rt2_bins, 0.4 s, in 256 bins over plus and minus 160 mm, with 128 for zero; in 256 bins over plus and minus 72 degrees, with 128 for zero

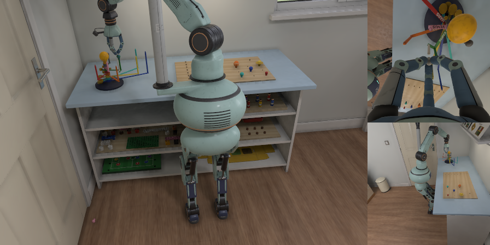R 358 437 997, 0 0 -100, 97 -24 0, 7, tips 0 -11 146, 11 6 146, -9 5 146. Base. Camera -1275 254 1536, 84 -9 -54, -14 -99 -5

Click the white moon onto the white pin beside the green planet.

0 128 126 115 128 128 128 255 128 128 128 128 128 128 128 128 128 128 128 128
